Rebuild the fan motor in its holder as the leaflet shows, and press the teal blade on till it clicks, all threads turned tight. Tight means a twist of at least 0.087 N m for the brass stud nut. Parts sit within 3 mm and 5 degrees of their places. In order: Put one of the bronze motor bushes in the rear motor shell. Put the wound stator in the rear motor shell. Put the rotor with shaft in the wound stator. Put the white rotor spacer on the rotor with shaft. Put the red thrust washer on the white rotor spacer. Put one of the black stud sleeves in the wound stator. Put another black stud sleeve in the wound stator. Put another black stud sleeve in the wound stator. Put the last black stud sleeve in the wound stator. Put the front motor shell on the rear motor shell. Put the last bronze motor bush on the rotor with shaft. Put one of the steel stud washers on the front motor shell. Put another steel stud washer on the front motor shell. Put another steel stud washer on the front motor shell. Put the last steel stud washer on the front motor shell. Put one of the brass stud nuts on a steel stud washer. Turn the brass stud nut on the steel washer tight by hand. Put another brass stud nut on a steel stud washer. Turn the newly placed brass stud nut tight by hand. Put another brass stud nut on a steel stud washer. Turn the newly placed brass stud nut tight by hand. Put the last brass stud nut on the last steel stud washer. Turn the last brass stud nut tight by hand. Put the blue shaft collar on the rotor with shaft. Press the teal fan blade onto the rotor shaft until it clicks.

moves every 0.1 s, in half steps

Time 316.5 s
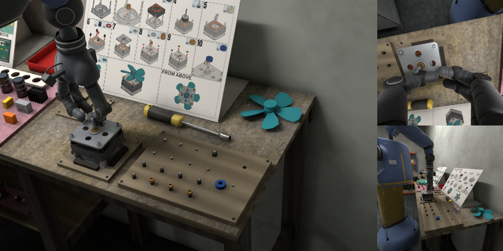C539 R433679489500600500426500567006t500483660i515506657m485517662e439556388

Ri500510503m500499499
Rm500498499
hold
R499498502500486500500i500502501m500499499
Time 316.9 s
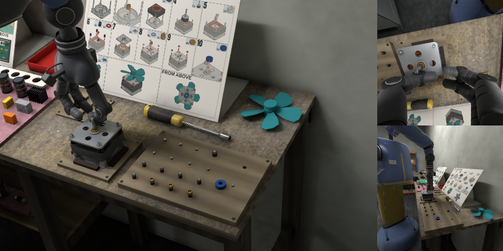C539 R433679489500600500425500566010t500483659i515514660m485516661e439555388

R502498501500452500500
R503498499500422500500e495486502
R503498499500410500500
R504498502500408500500e494482503
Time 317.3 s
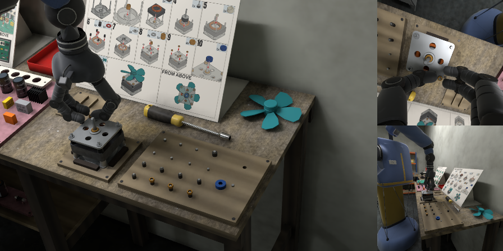C539 R434679488500600500403500523010t500483659i515515660m485516660e438553388

R505498503500408500500
R504498502502418501500t500505500i500495500m500495500e494484503
R501498503502454501500
R499496502500486500500t500505500i500495500m500495500
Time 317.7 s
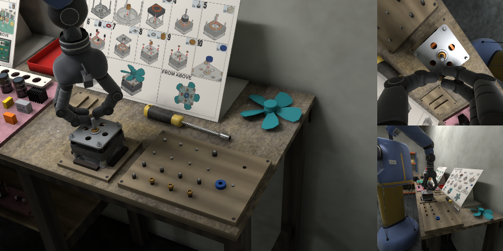C539 R435679489500600500405500469002t500487659i515511660m485512660e437549389

Rt500504500i500495500m500495500
R497498501500508500500t500500499i500499500m500498499
R497498501500528500500t500507495i500495497m500493496
R495500502498548499500t500513490i500491494m500488492
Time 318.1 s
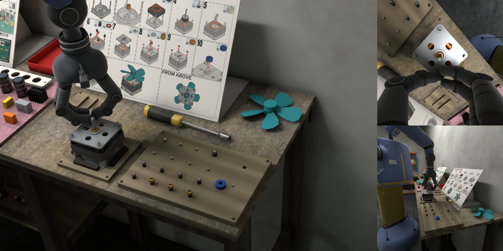C539 R435679489500600500402500482000t500487659i515507659m485512661e437550389

R495498502498556499500t500516488i500489492m500485490
R495498502500556500500i500492495
R494498503501554498500t500517488i500494497m500482490e504514493
R494498503499556497500
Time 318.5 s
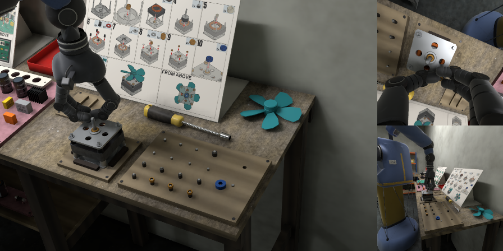C539 R434679488500600500403500524000t500488659i515501655m485513661e438553388

R494498503498556499500
R494498503500554500500t500517488i500494497m500481489
R494498503500554500500e505512496
R495498504500548500500
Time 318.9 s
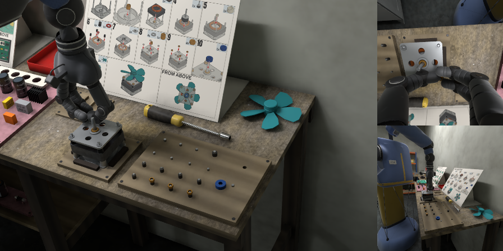C539 R433679489500600500420500560000t500489659i515500656m485513661e439555387

R495498504500528500500
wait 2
Rt500516489m500482490
Rt500508496i500498499m500491496
Rt500499500i500501500m500501500
Rt500498500i500502500m500502500
Rt500497500i500503500m500504500
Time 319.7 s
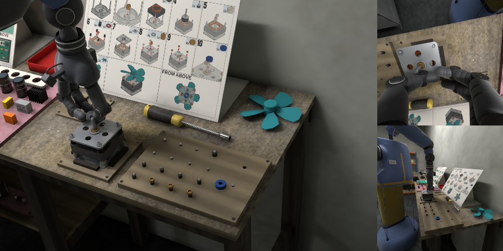C539 R433679489500600501425500567000t500487659i515501656m485513661e439556387

Rt500495500i500510501m500506500
Ri500511502m500502499
Rt500498499i500510503m500500499
Ri500506502m500498499
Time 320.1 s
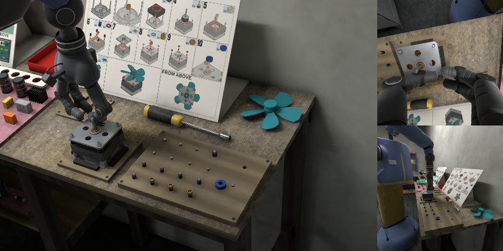C539 R433679489500600501425500566009t500483659i515511658m485517661e439556387

R500498500498472499500i500504502
R503498499500434500500e495486502
R503498499500412500500
R504496500500408500500
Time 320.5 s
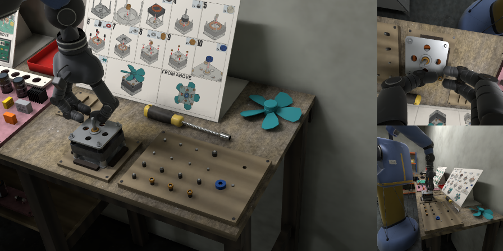C539 R434679489500600500405500531010t500483658i515515660m485516660e438553388

R506498501500408500500e493482505
R505498503500408500500t500502501i500499501m500498500
R501496503500434500500t500505501i500495501m500495500
R499496502500472500500t500505500i500495500m500495500
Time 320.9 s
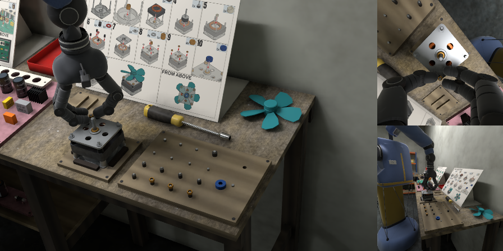C539 R435679489500600500404500471006t500485659i515514661m485514660e437549390

Rt500505500i500494500m500495500
Rt500500499i500497499m500499499
R497498501500518500500t500506495i500495497m500493496
R496500500500540500500t500513491i500491494m500488493
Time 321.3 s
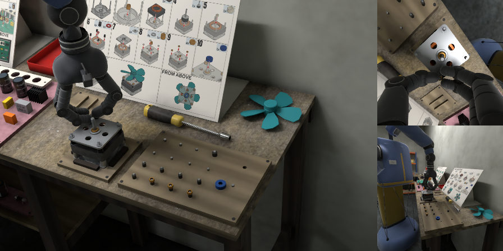C539 R435679489500600500404500473001t500487659i515508660m485512661e437550389

R495498502500552500500t500517489i500489493m500485491e505514496
R495498502498556499500t500516489
R493498501498556499500t500517488i500494497m500482490
R492498502500556500500t500517488i500494497e506516494
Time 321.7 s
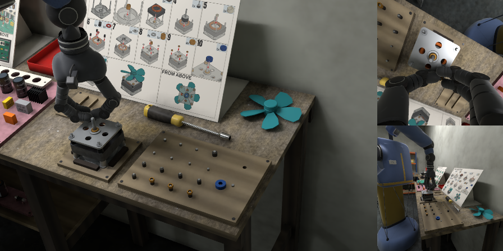C539 R434679488500600500401500513000t500488659i515501655m485513661e438552389

R494500503500556500500
R494500503501556498500m500481489
R494498503499556497500
R494500503498554499500e504512500
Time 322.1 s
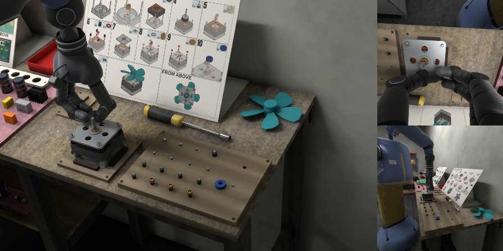C539 R434678489500600500415500553000t500489659i515501656m485513661e439555387

R495500504500538500500
R496500503500516500500
hold
hold
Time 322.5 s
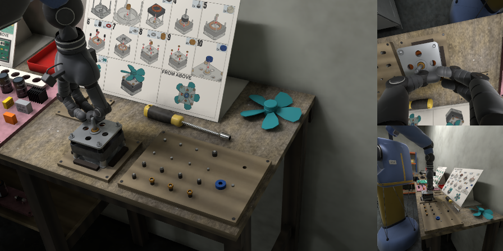C539 R433679489500600500425500567000t500489659i515501656m485513661e439556388

Rt500512493i500496498m500486494
Rt500503499i500499500m500497499
Rt500499500i500501500m500501500
Rt500497500i500503500m500503500
Rt500496500i500504500m500504500
Rt500495499i500510501m500505499
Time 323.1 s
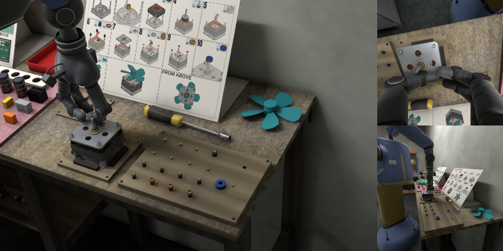C539 R433679489500600500425500566002t500485659i515504656m485516661e439556388

Ri500510502m500501499
Ri500509503m500499499
hold
Ri500503502
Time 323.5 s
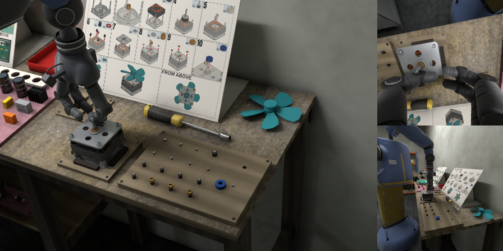C539 R433679489500600500425500566010t500483658i515514659m485516660e439556388

R499498502500490500500
R502498501500454500500
R503496499500422500500e494484503
R503496499500410500500
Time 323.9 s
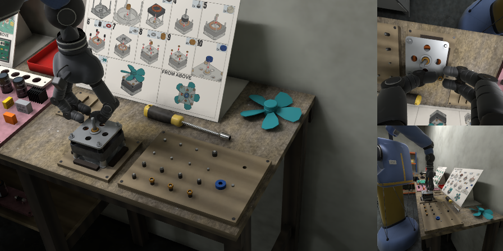C539 R434679489500600500405500532010t500483658i515515660m485516660e439554388

R504496502500408500500e493480501
R505498503500408500500
R505498503500418500500t500505500i500495500m500495500
R502498501500454500500e496490503
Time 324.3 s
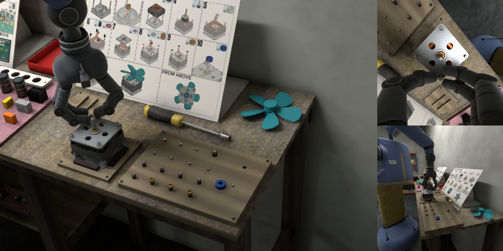C539 R435679489500600500404500471006t500485658i515513660m485514660e437550389

R499498502500486500500t500505500i500495500m500495500
Rt500504500i500495500m500499499
R497498501500510500500t500501500m500500499
R496498500500536500500t500503497i500497498m500495497
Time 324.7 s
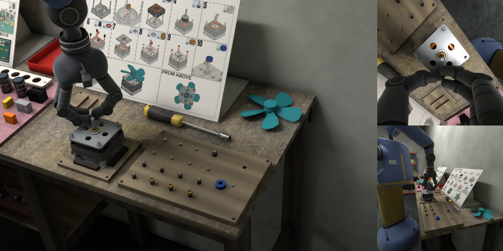C539 R435679489500600500404500471000t500488659i515508660m485513661e437549390

R493498501500558500500t500509493i500494495m500489494
R493498501500568500500t500515489i500490493m500485492e506518494
R494498503498570499500t500516489i500491494m500484492
R494498503498570499500t500517489i500493497m500483491
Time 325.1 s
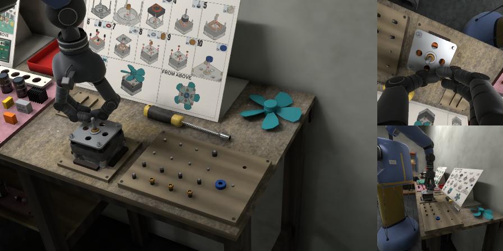C539 R434679488500600500403500525000t500488659i515501655m485513661e438552389

R494498503500568500500m500482491
R494498503500568500500t500517488i500494497e506516494
R494498503498560499500t500517488i500494496m500481490
R495498504498536499500i500493496m500480490
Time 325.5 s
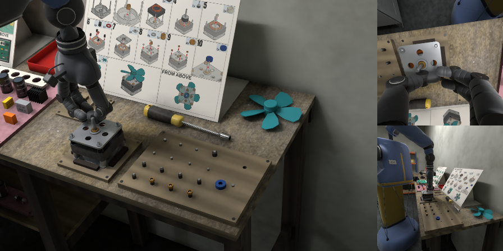C539 R433679489500600500424500565000t500489659i515501656m485513661e439555388

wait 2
Rt500516488i500494496m500482490
Rt500508495i500497498m500491496
Rt500499500i500501500m500501500
Rt500498500i500502500m500502500
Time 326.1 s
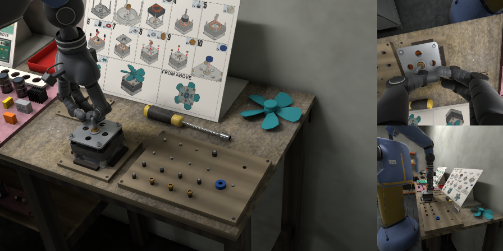C539 R433678489500600500425500567000t500488659i515501657m485513661e439556388

Rt500497500i500503500m500504500
Rt500494500i500510501m500506500
R497498501t500496499i500511502m500502499
Ri500510503m500500499
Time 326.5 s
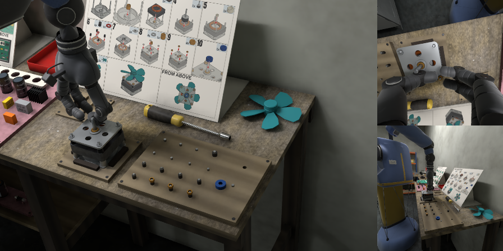C539 R433679489500600500425500567008t500483659i515510658m485517661e439556388

R497498501501498498500i500506502m500498499
R500498500500472500500i500504502
R503498499500434500500
R503498499500412500500e493482501
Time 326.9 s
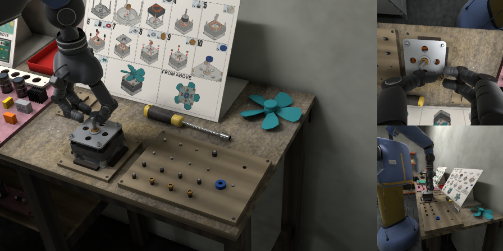C539 R434679489500600500412500547010t500483658i515515660m485516660e439555388

R504498500500408500500
R504496502500406500500e493480505
R504498502500408500500t500502500i500498500m500498500
R503496504502436501500t500505500i500495500m500495500
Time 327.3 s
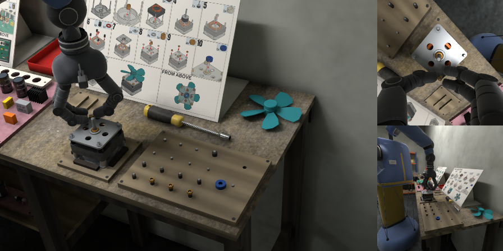C539 R435679489500600500402500480010t500483658i515515660m485516660e437550389

R501498503500472500500m500495500
R500498500t500504500i500495500m500495500
Rt500504500i500495500m500499499
Rt500503498i500497498m500496497
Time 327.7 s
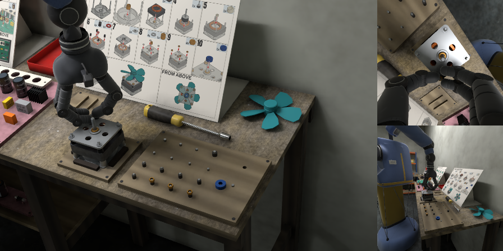C539 R435679489500600500405500468000t500488659i515508660m485513661e437550389

Rt500509494i500494496m500490494
Rt500514489i500490493m500485491
Rt500515489i500491494m500484491
R496498500500516500500t500516489i500492496m500482491e500502496
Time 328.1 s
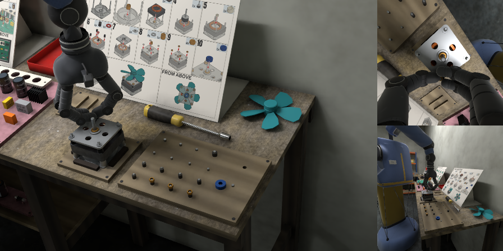C539 R435679489500600500405500469000t500488658i515501655m485513661e437550389

R495498502500540500500m500481490
R493498501500554500500t500517488
R493498501500556500500i500494497
R495498502500556500500t500518488e504512497
